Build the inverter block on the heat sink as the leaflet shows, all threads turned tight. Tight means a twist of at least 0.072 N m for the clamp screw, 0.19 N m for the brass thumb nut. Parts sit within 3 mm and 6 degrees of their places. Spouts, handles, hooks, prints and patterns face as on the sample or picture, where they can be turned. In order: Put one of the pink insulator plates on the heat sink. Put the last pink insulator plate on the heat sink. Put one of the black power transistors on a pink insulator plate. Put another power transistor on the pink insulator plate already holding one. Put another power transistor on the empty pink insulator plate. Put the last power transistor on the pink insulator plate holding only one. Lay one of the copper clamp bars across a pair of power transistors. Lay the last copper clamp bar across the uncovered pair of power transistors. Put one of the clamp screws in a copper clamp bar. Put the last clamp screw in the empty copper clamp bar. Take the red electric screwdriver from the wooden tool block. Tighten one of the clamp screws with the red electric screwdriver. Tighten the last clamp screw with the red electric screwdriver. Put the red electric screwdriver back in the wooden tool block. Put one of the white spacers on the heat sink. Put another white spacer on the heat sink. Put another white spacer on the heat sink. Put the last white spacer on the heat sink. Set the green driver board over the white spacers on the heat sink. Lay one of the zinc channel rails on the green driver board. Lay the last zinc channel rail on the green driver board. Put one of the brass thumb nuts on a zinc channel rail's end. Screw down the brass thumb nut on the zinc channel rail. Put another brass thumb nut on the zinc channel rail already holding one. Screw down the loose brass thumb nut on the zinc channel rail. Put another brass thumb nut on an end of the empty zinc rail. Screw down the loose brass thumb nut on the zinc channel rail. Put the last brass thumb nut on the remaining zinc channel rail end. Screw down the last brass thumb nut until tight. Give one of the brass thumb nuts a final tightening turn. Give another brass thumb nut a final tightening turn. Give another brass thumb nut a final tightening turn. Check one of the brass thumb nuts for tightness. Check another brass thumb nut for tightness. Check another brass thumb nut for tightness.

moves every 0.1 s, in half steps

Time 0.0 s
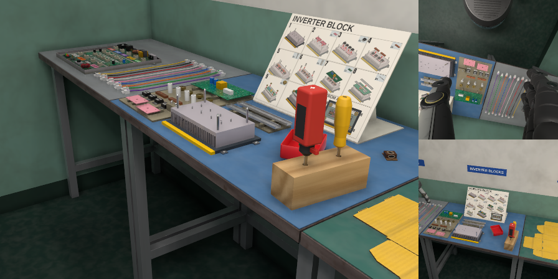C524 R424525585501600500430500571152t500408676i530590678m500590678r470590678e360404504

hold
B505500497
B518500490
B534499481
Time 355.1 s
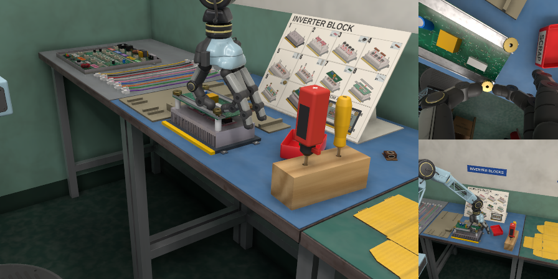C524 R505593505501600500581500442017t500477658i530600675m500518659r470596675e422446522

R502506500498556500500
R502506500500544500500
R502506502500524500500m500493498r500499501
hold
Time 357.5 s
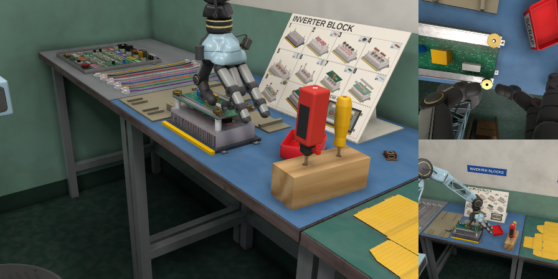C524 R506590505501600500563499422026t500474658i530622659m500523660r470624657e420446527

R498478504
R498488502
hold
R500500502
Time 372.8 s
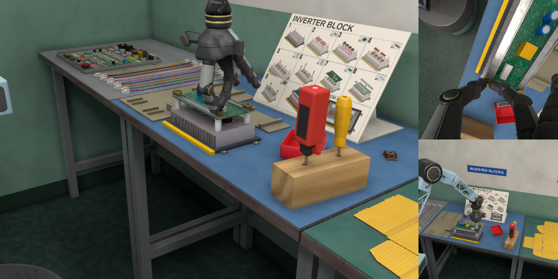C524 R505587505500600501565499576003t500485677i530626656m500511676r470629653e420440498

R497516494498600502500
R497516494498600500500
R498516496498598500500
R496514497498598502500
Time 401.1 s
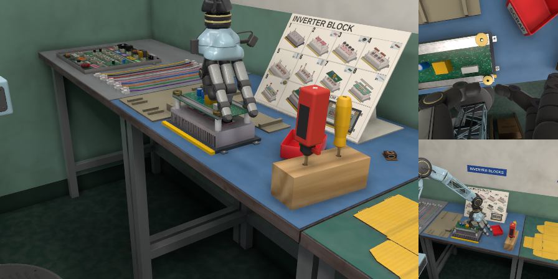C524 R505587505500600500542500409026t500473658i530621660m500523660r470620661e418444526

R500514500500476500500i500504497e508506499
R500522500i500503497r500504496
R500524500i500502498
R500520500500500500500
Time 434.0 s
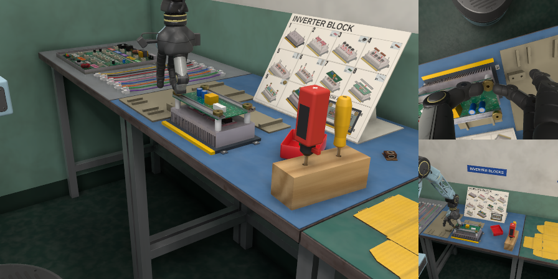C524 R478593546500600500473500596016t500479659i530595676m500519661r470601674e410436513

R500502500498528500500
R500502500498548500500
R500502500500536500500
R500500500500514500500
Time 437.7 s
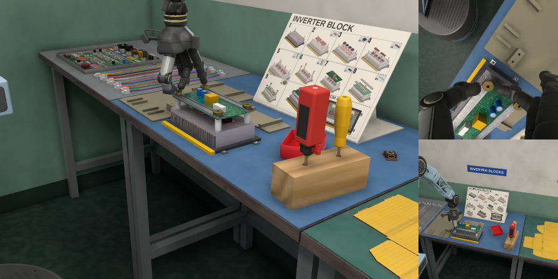C524 R478593546500600500539500592027t500474658i530613666m500524661r470614665e408436520

Ri500510492
R500490500500498500500i500506495r500506495
R502472502500494500500i500504497r500503497
R506462503500480500500
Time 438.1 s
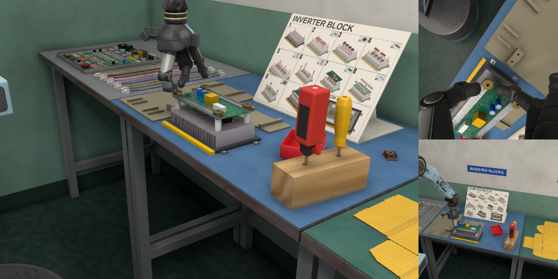C524 R478590546500600500537500593026t500474658i530624658m500524660r470623658e406435519

R513466509500458500500
R520478512500442500500
R524490513500434500500
R526496515500430500500
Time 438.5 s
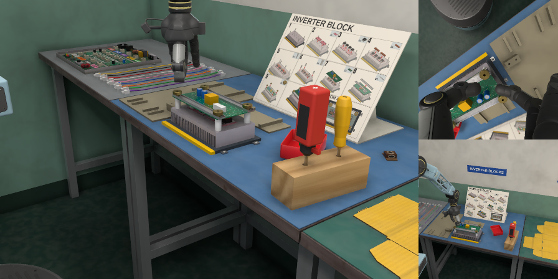C524 R482585549500600500499500600026t500474658i530625657m500524660r470624657e407435516

R526500517500428500500
R524500517500428500500e523512491
R522500516502428500500e523512489
R524500515502428500500
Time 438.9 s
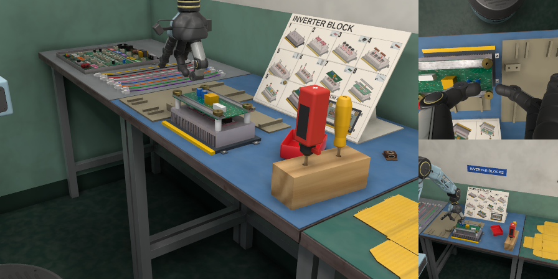C524 R487585552500600499453500588026t500474658i530625657m500524660r470624657e412437513

R526500513500428500500
R526500517500428500500
R524500517500428500500
R524500515502430500500
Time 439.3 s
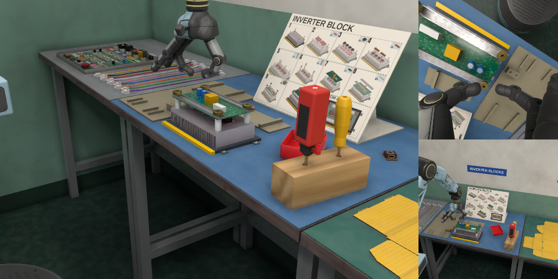C524 R493585556500600499411500545026t500474658i530625657m500524660r470624657e418440510

R522502514502432500500
R518506512500444500500
R511514509500464500500
R507522507500480500500
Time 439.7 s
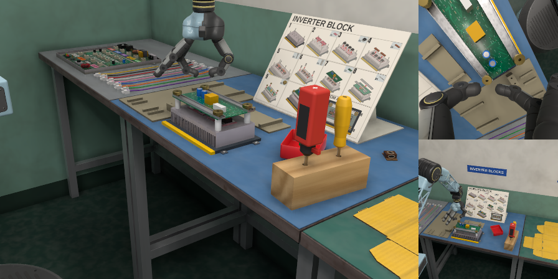C524 R496586558500600499400500508026t500474658i530625657m500524660r470624657e424444507

R502524502
R500524500
R500520498
R498516500
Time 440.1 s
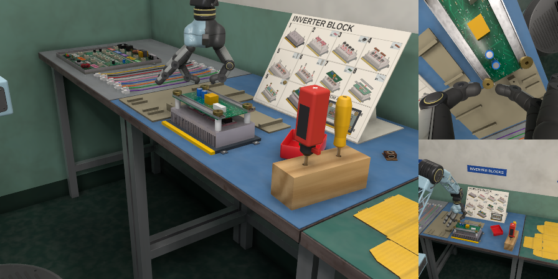C524 R497591559500600499400500502026t500474658i530625657m500524660r470624657e427446507

R498512500
R500506500
hold
hold
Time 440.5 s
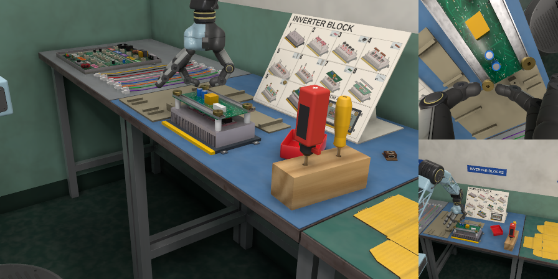C524 R497593559500600500400500503026t500474658i530625657m500524660r470624657e427447508

hold
Rt500503500m500496500
Rt500505500m500495500
Rm500495500
Rt500504500m500495500
Rt500503500m500495500
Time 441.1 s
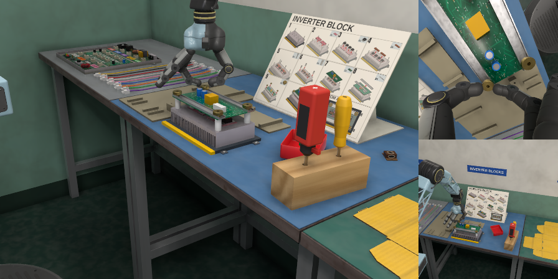C524 R497593559500600500400500503017t500478658i530625657m500519661r470624657e427447508

R500500498t500501499m500495498r500500501
Rt500508495i500497503m500484491r500495504
Rt500514491i500493506m500475483r500493506
Rt500516490i500491508m500472481r500490508
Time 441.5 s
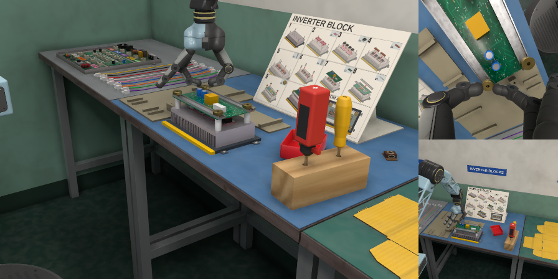C524 R497593559500600500400500503017t500478658i530622660m500518661r470618663e427447507

Rt500518489i500492506m500470480r500494505
Ri500492506r500496503
Ri500494505r500498501
Rr500498502
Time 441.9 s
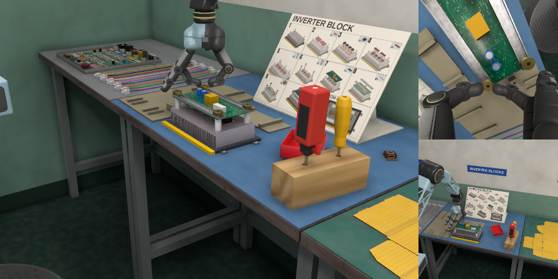C524 R497593559500600500400500503016t500478658i530609670m500518661r470610669e427447507

Ri500499500r500498501
Ri500498501r500497502
Ri500495503r500499501
Ri500494503
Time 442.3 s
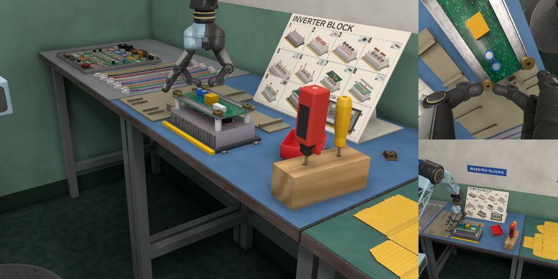C524 R497593559500600500400500503016t500478658i530606671m500518661r470605672e427447507

R500500498500508500500
R500500498500524500500i500496502
R500502498500550500500i500495502
R502500500500576500500
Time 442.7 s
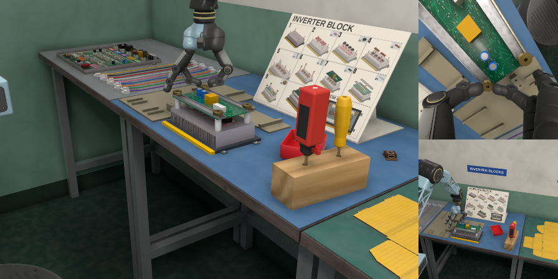C524 R497593558500600500402500521016t500479658i530600674m500518661r470608670e426446509

R502500502500584500500i500496502
R502500504500568498500i500497501
R502500504500544498500
R502500502500522500500
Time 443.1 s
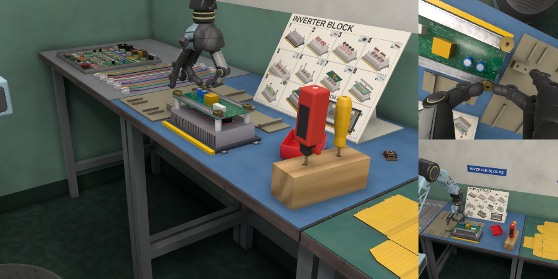C524 R496593559500600500423500563015t500479658i530595676m500518661r470608670e424445515

hold
hold
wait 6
Rt500509495m500484491
Rt500501500m500499500
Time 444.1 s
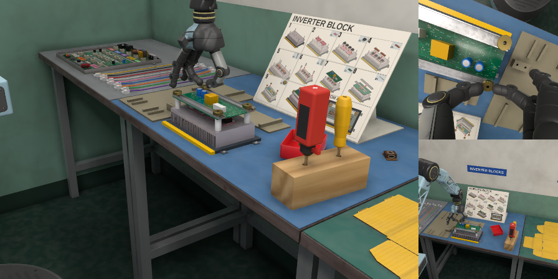C524 R497593559500600500424500565016t500479658i530594676m500518661r470608670e424445515

Rt500499500m500501500
hold
Rt500498500m500501500
Rt500498500m500502500
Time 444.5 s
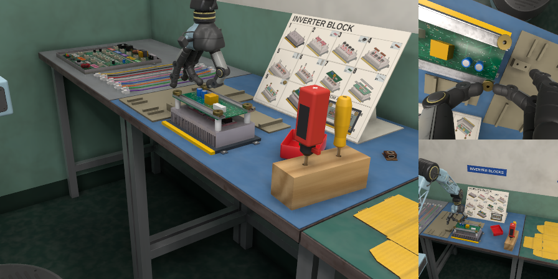C524 R497593559500600500425500566017t500478658i530594676m500518661r470608670e424445515

Rt500495500i500504498m500506500r500502499
Rt500496500i500515492r500509493
Rt500498500i500517491m500503499r500507494
Ri500520487r500506495
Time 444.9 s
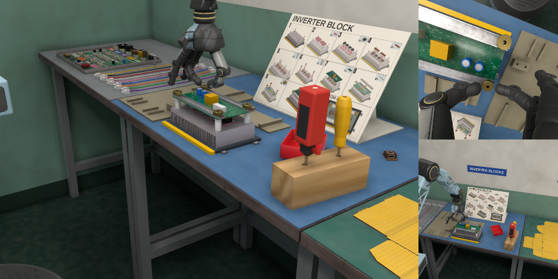C524 R497593559500600500425500566026t500474658i530607670m500524661r470611668e424445515

Ri500516489r500514489
Ri500511491
R502488498500502500500i500506495r500511491
R503468494500504500500
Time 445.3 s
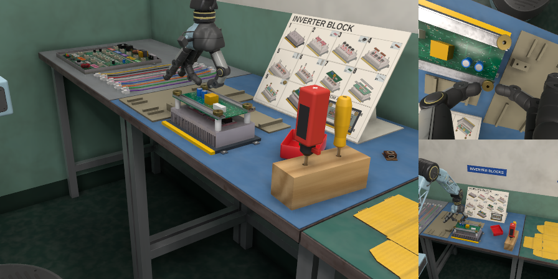C524 R497593559500600500425500566026t500474658i530622659m500523660r470621661e423445515

R514460478500512500500r500503497
R531466452500528500500
R548480430500544500500r500502498
R556492415500554500500r500504497
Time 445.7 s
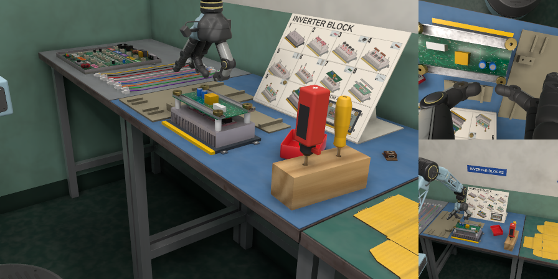C524 R503585549500600500440500580026t500474658i530621661m500523660r470622660e422443511

R560500408500558500500
R561500406500558500500r500502498
R561500406498556500500e525518489
R558500411498554500500e525520493
